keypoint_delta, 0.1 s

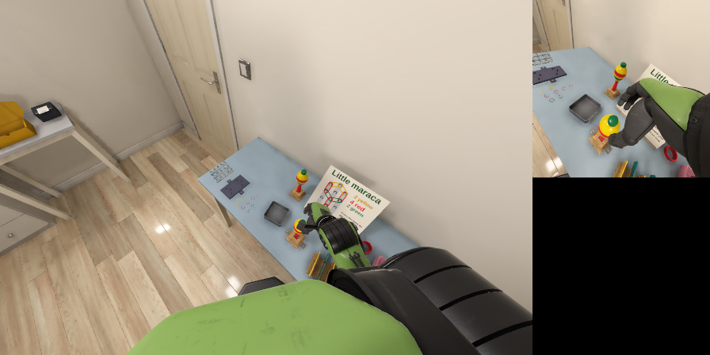R 144 614 238, -23 97 2, 32 5 95, 60, tips 15 9 124, 24 84 125, 6 84 125, -10 40 66. Base. Head -12 55. Camera 863, 0 82 57, 100 0 0

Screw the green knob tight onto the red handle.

R500499500501500505498500496t500500500i500500500m500500500r500500500 B500500500
